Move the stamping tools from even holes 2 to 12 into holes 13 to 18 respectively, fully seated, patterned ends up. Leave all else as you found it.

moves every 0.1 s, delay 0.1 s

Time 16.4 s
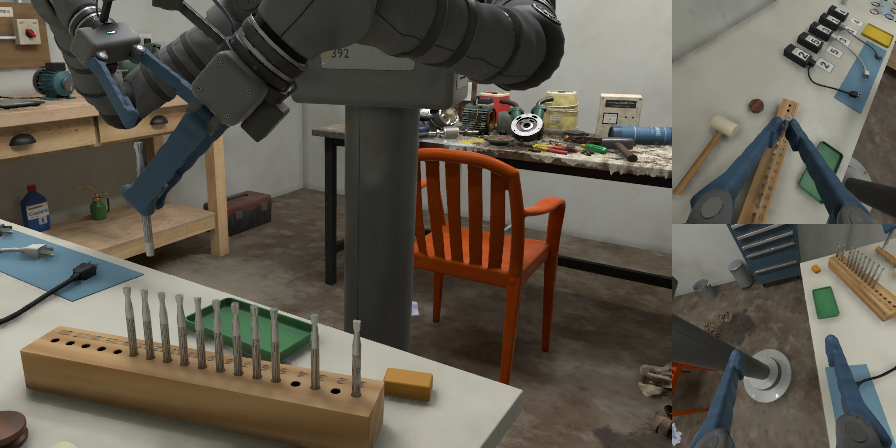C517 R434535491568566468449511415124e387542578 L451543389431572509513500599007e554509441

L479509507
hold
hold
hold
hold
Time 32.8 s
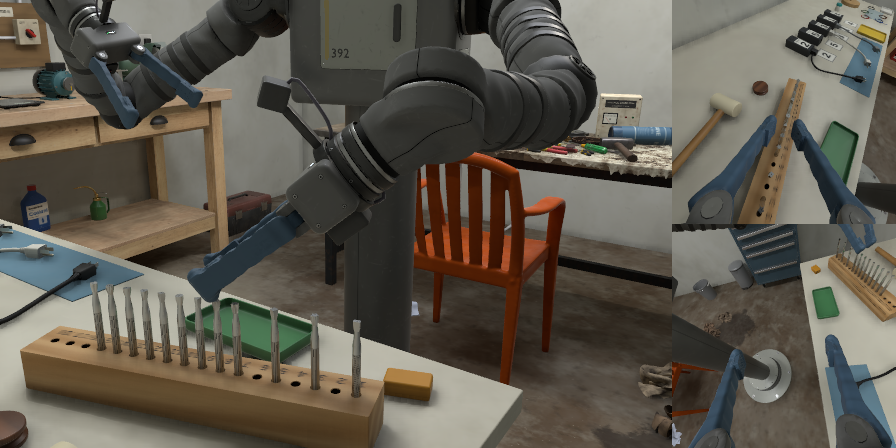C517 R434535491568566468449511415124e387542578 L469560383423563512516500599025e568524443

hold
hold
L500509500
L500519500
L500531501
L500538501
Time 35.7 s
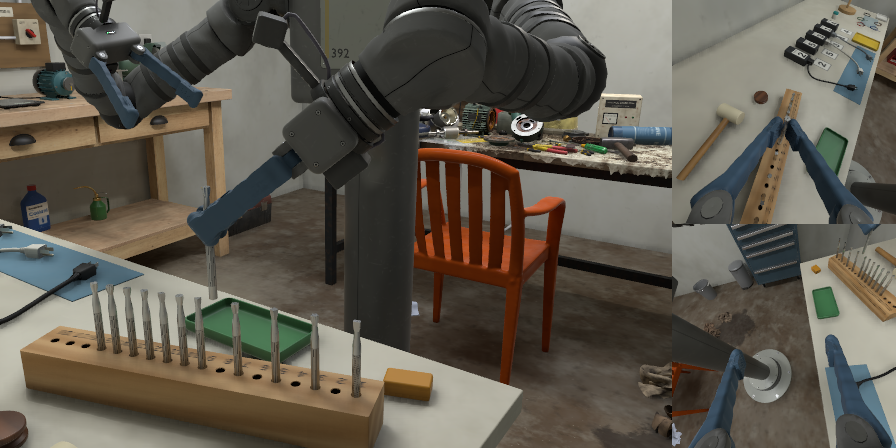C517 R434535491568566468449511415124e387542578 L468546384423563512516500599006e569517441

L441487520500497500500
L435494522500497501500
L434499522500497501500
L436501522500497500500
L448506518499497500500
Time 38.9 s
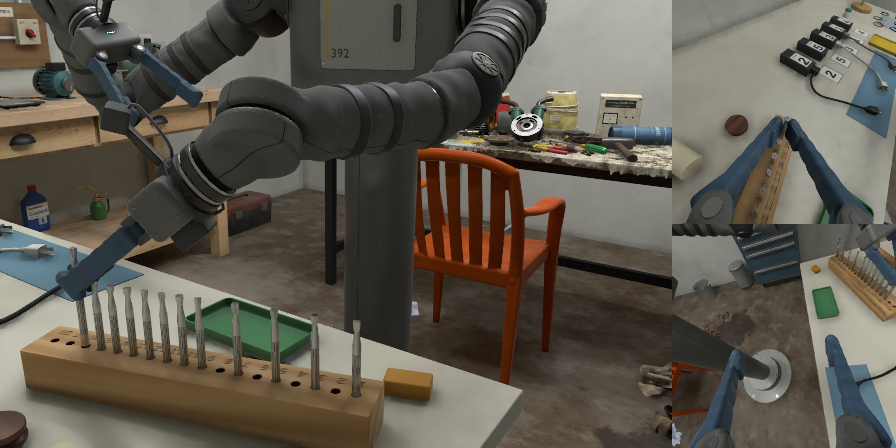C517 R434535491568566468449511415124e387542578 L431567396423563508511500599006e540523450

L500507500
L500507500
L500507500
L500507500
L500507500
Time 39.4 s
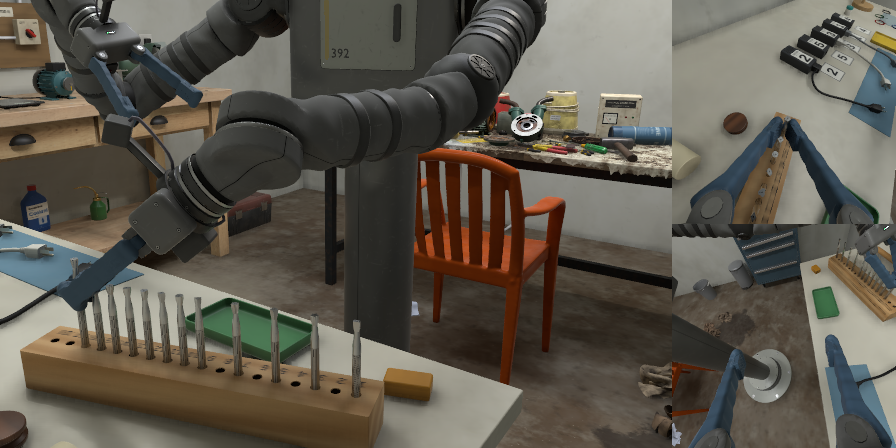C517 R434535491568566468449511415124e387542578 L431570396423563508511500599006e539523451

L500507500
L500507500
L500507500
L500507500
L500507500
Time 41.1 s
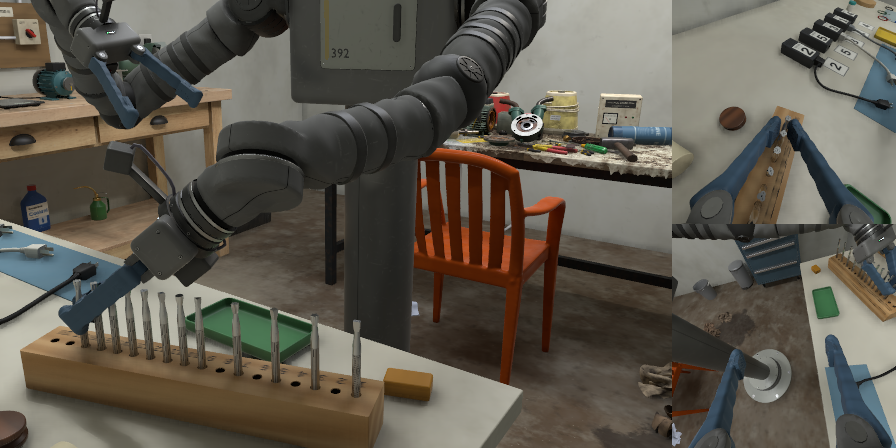C517 R434535491568566468449511415124e387542578 L431576396423563508510499599021e536524452

L500489500500500501500
L500481500500501502500
L502468499500501502500
L506457498500502502500e519490487
L517455494500502502500
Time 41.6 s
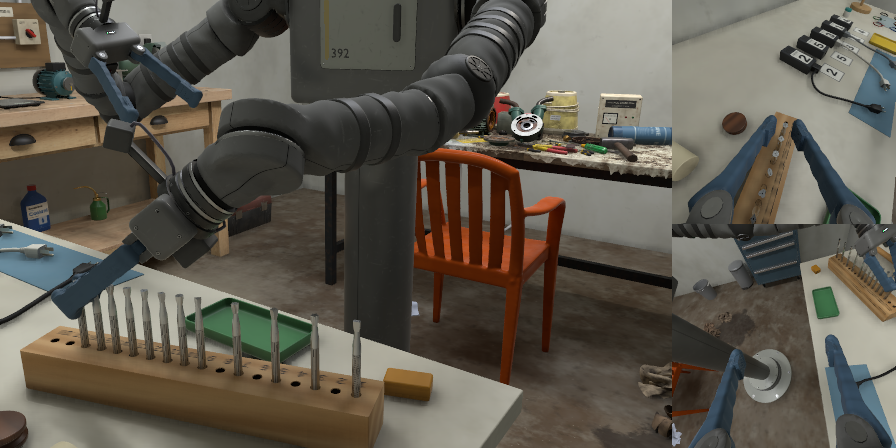C517 R434535491568566468449511415124e387542578 L431569396422562509511500599024e539524451

L529461490501502503500
L543474486501502503500
L553485483501502503500
L558496481501502503500
L556503482501502503500
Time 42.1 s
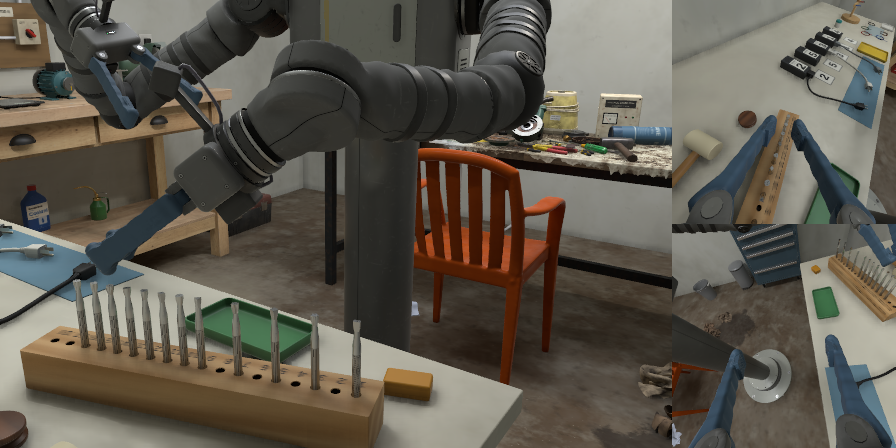C517 R434535491568566468449511415124e387542578 L445556391420559511513500599024e552522446

L543511486501502503500
L529514491501502503500
L515513496
L507507498500501501500
L502503499
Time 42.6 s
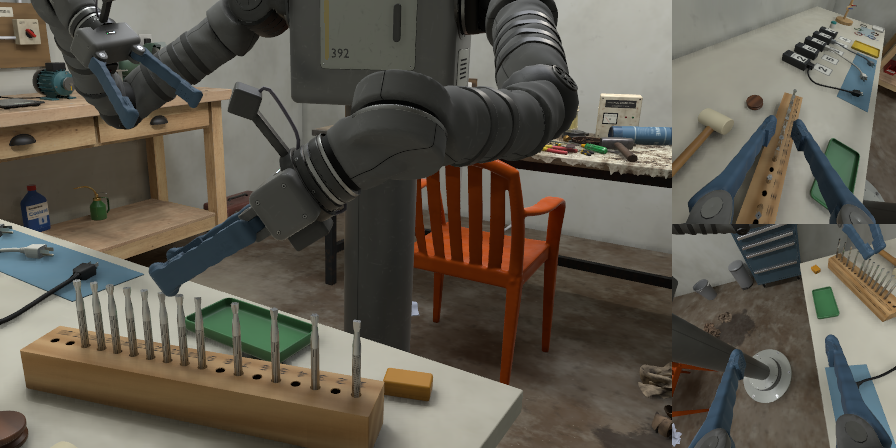C517 R434535491568566468449511415124e387542578 L459560387418556513515499599024e563527445

hold
hold
L500500500
L500504500
L500511500
L501520500
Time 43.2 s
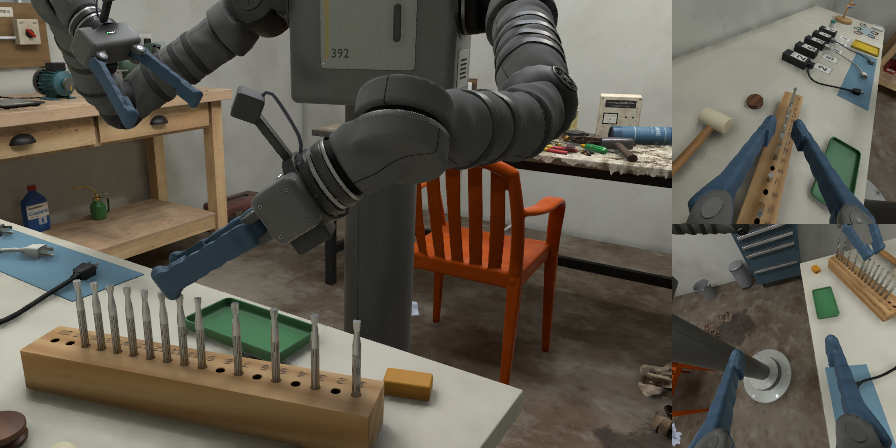C517 R434535491568566468449511415124e387542578 L460561386418556513516500599024e563527445

L500528500
L500529500
L500525500
L500517500
L500510500
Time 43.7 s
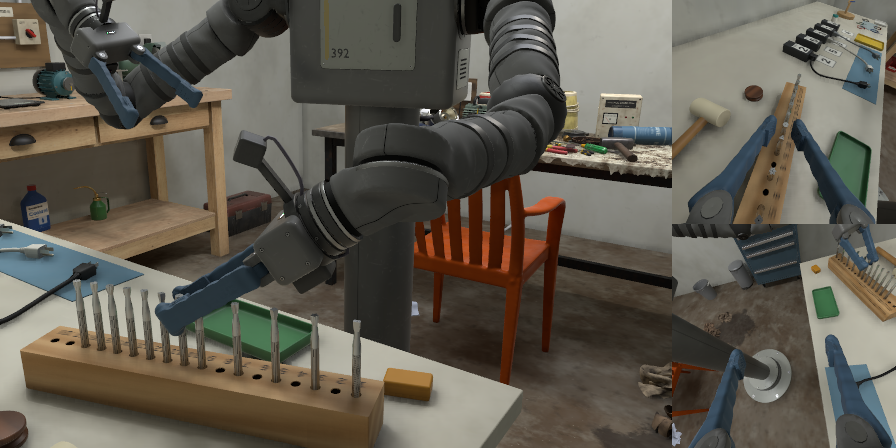C517 R434535491568566468449511415124e387542578 L460571386418556513516500599024e560529447

L500505500
hold
L500501500500500500476
hold
hold
hold
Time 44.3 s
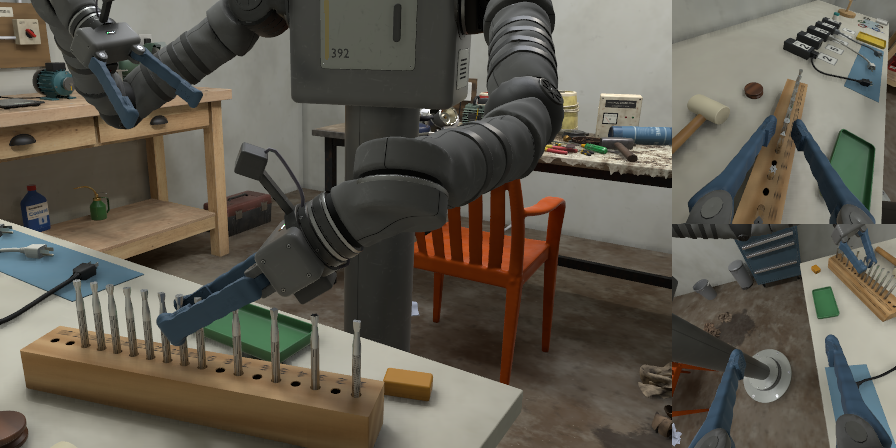C517 R434535491568566468449511415124e387542578 L460573386418556513516500599023e560530447

hold
hold
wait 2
L500491500
L500481500
L500464500
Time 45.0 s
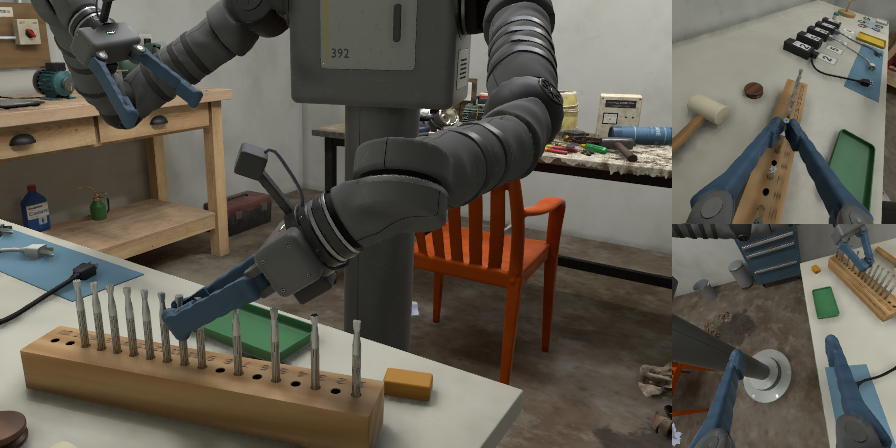C517 R434535491568566468449511415124e387542578 L460572386418556513516500599007e560530447

L500451500
L500440499
L499434500
L496436501e505470488
L491440503
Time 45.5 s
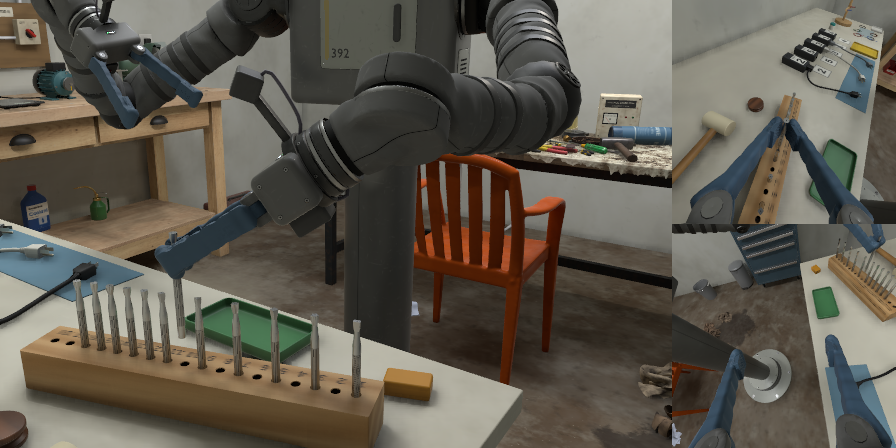C517 R434535491568566468449511415124e387542578 L459551386418556513515500599007e564522443

L478453508500500500500
L464467513500499500500
L450482517500497500500
L441492520500496500500
L438497521500496500500
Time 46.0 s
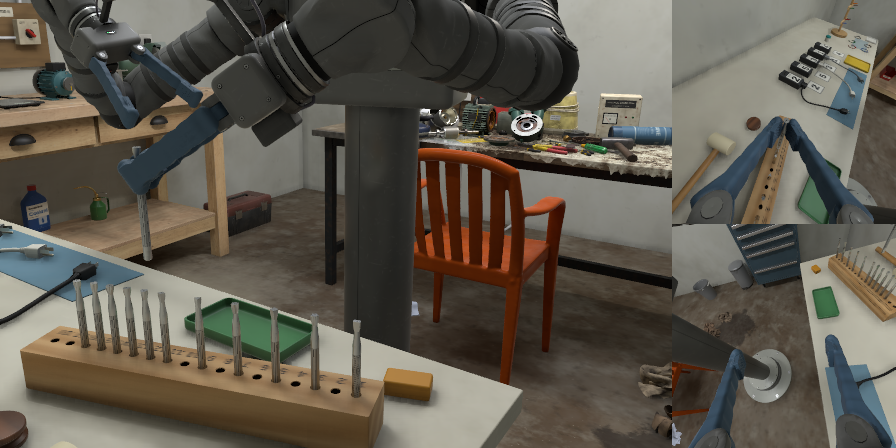C517 R434535491568566468449511415124e387542578 L448536390418556512514499599007e556515442

L440502520500496500500
L452507516
L466509512
L481508507
hold
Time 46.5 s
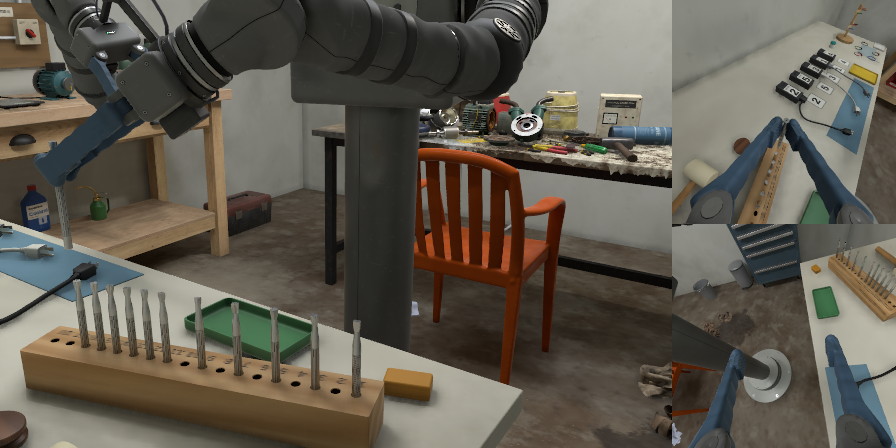C517 R434535491568566468449511415124e387542578 L429537396418556509511499599007e544513445

hold
L499501500
L500500500500499500500
L500500500
L500500500
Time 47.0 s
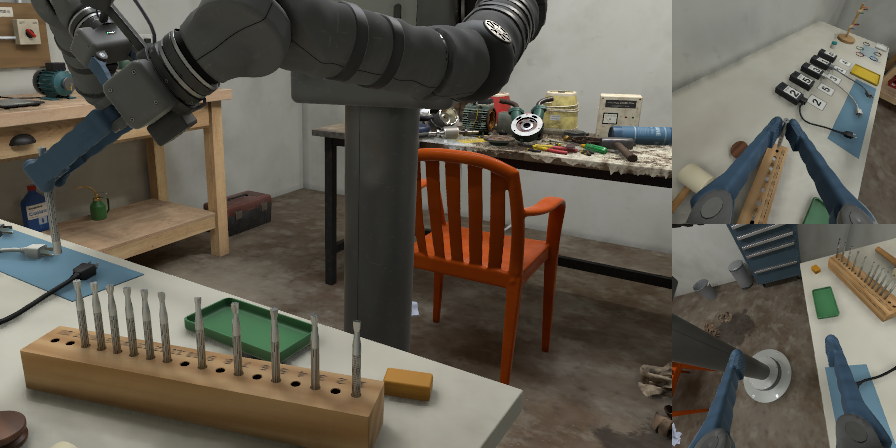C517 R434535491568566468449511415124e387542578 L426538397418556509510499599007e542513446

hold
L500504500
L500510500
L500522499
L500534500
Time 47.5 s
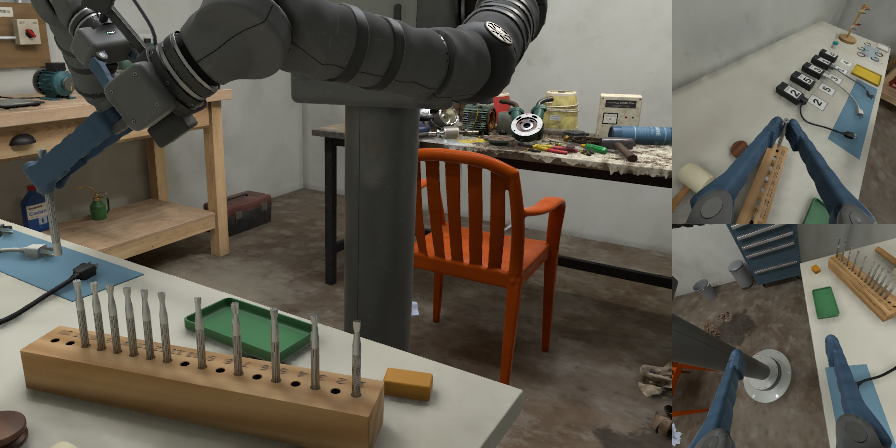C517 R434535491568566468449511415124e387542578 L426539397418556508509499600007e543514446

L500545500
L500550500
L500547500
L500539500
L500527500
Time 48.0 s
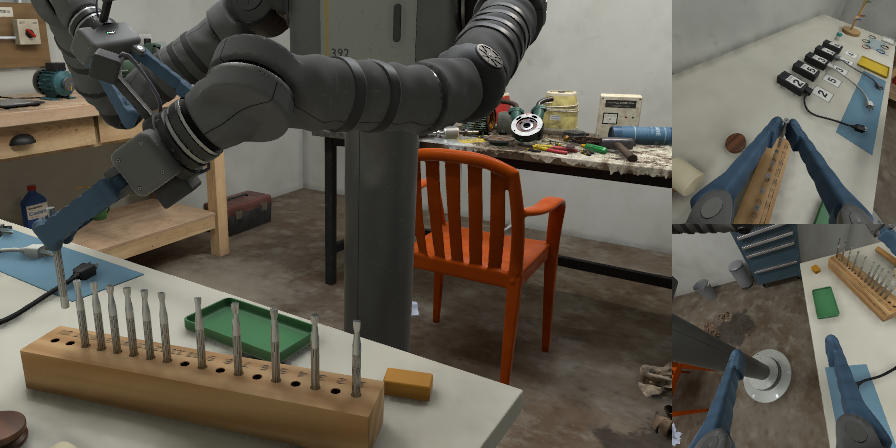C517 R434535491568566468449511415124e387542578 L426555397418556508510499600007e541521449

hold
hold
hold
hold
hold
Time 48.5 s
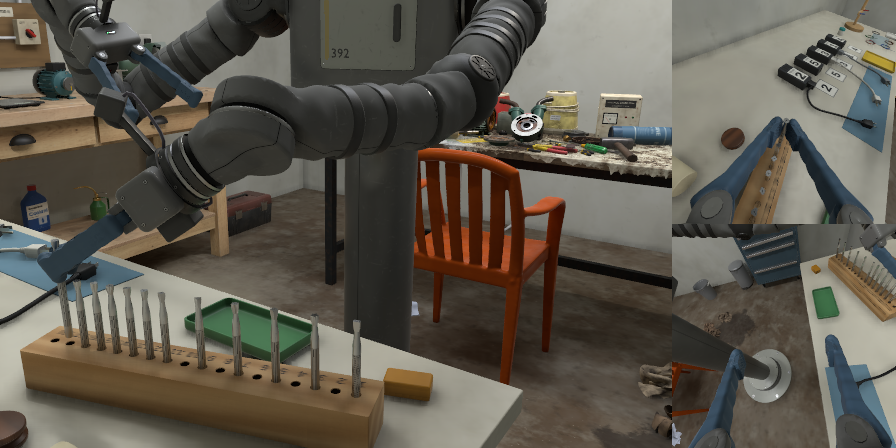C517 R434535491568566468449511415124e387542578 L426562397418556508509499600007e539523451

hold
L500502500
L499503500
L499505500
L499506500
L500507500
L500507500
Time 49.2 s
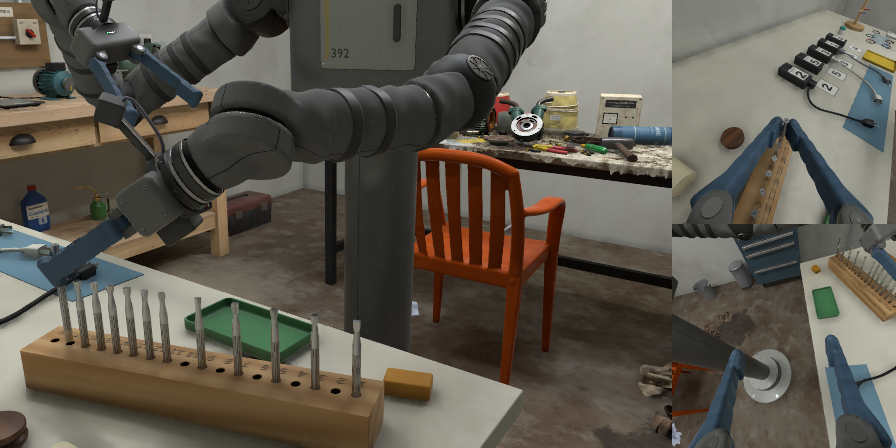C517 R434535491568566468449511415124e387542578 L426564397418556508509499600007e539524451

L500507500
L500507500
L500507500
L500507500
L500507500
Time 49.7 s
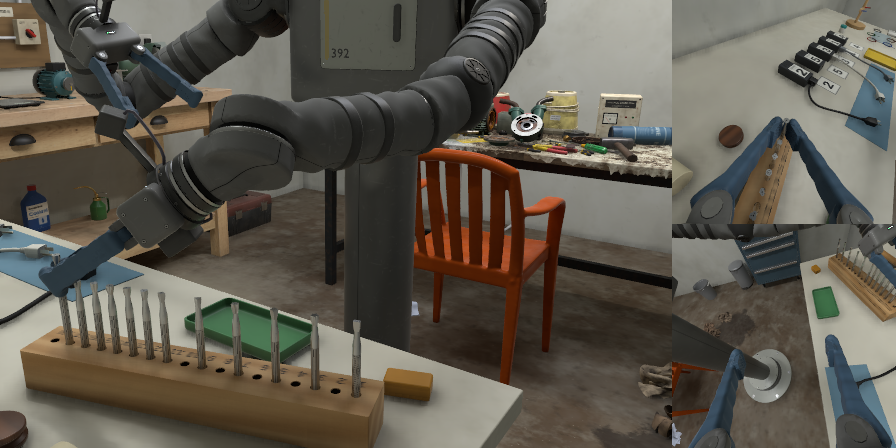C517 R434535491568566468449511415124e387542578 L426566397418556508509499600007e538524452

L500507500
L500507500
L500507500
L500507500
L500507500
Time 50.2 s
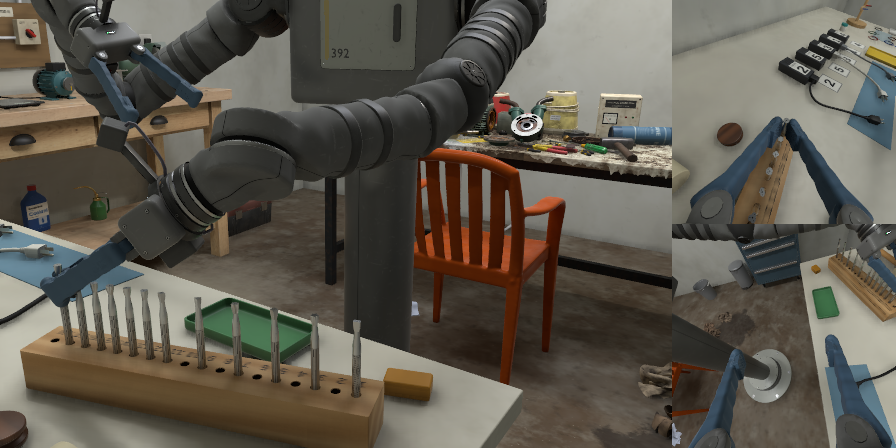C517 R434535491568566468449511415124e387542578 L426569397418556508509499600007e537525453

L500508500
L500508500
L500508500
L500507500
L500505500
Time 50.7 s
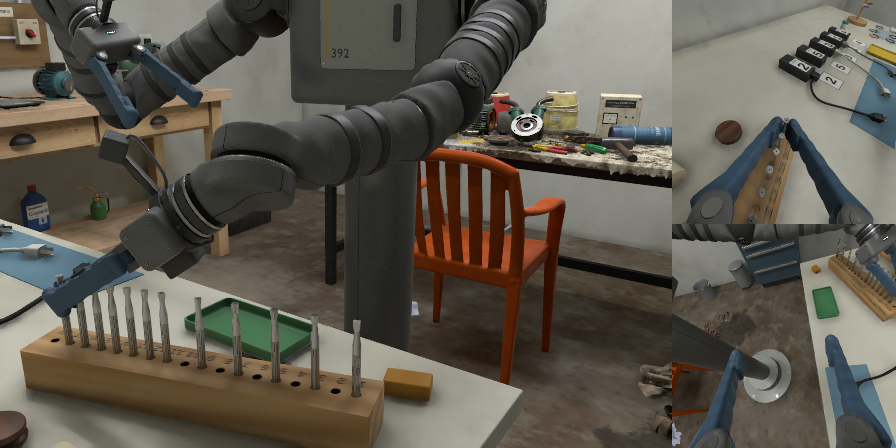C517 R434535491568566468449511415124e387542578 L426572397418556508509499600007e535525453

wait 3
L500501500500500500518
L500499500
L500498500
L500495500
L500488500500501500500
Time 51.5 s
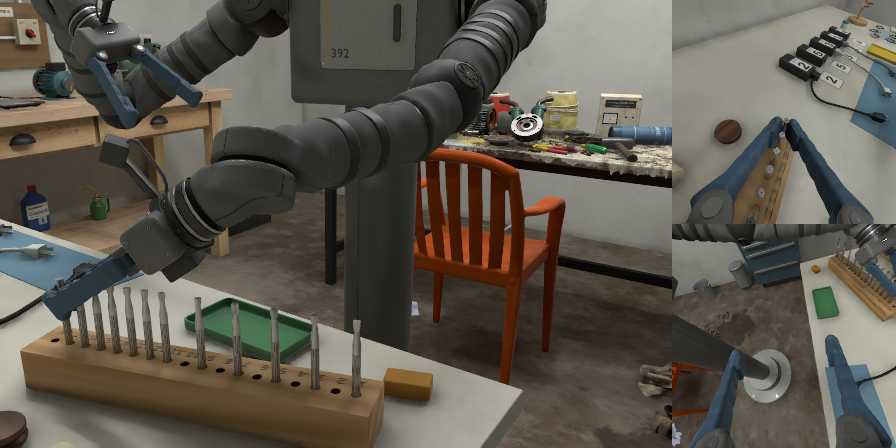C517 R434535491568566468449511415124e387542578 L426573397418556508509499600014e535525454

L501480500499502500500
L506468498
L513459496500503500500e521489485
L527461491500503500500
L541470486
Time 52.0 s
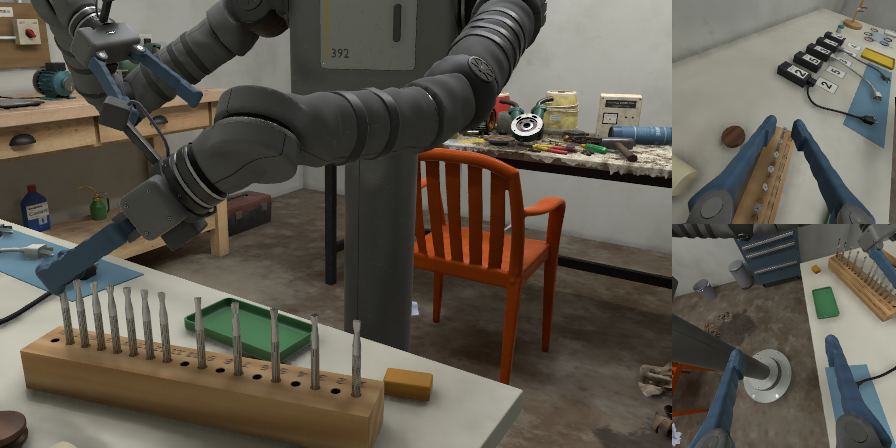C517 R434535491568566468449511415124e387542578 L428562396418556509511500599025e539524451

L552485483500503500500
L556496482
L546507485501503500500
L533513490500503500500
L517512495
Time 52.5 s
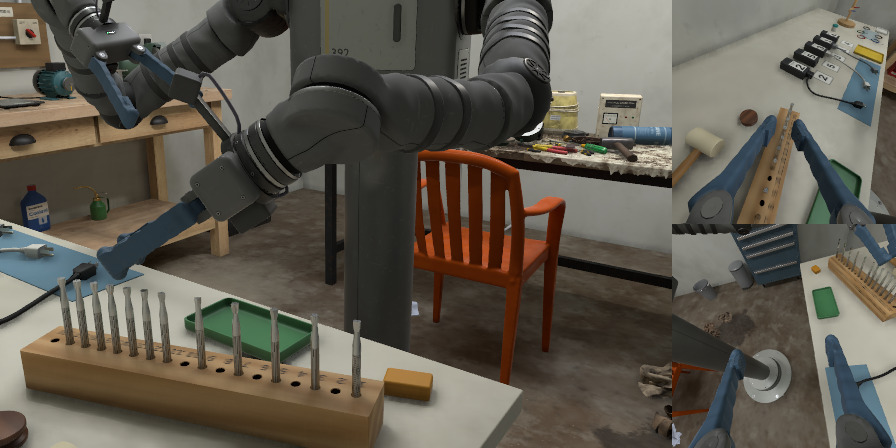C517 R434535491568566468449511415124e387542578 L447558390418556512514500599025e555524446

L508508498
hold
hold
hold
hold
L500507500
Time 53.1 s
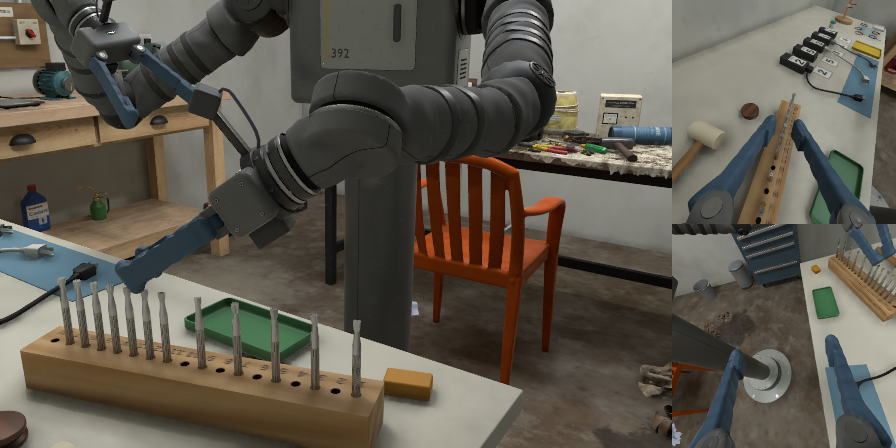C517 R434535491568566468449511415124e387542578 L450560389418556513516501599025e556525446

L500515500501500500500
L500526501
L499530501
L500529501
L500523500
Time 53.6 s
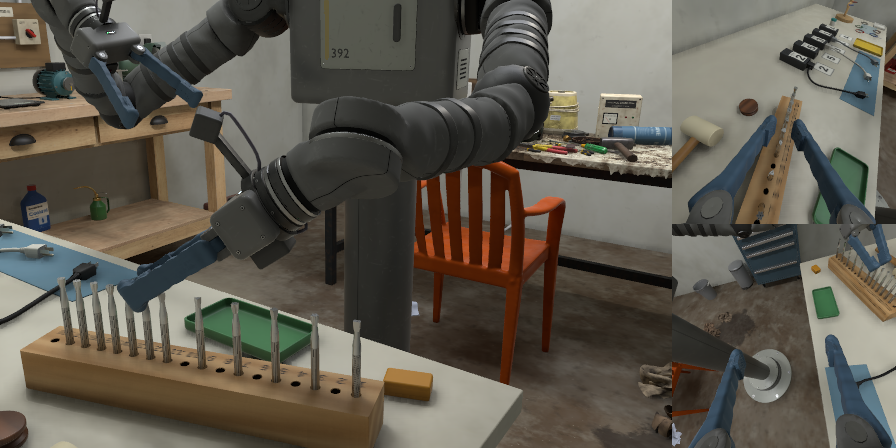C517 R434535491568566468449511415124e387542578 L450567390418556514516500599025e554527447

L500514500
L500507500
hold
L500501500500500500475
hold
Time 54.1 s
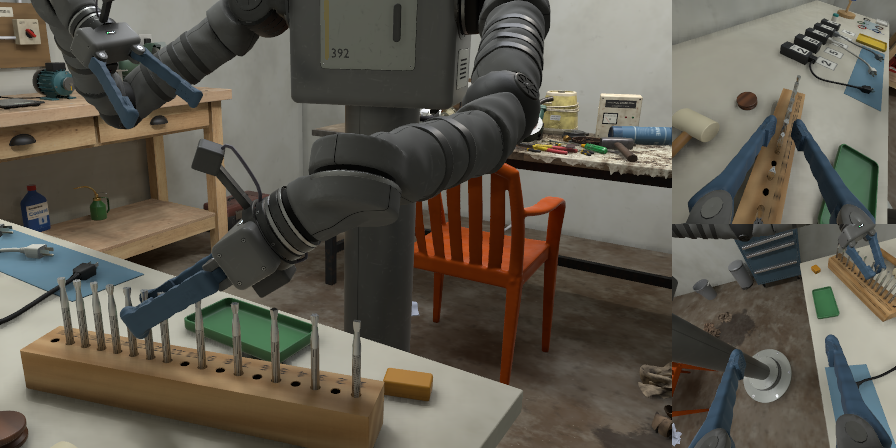C517 R434535491568566468449511415124e387542578 L450573390418556514516500599025e552529448

L500500500
hold
hold
hold
hold
hold
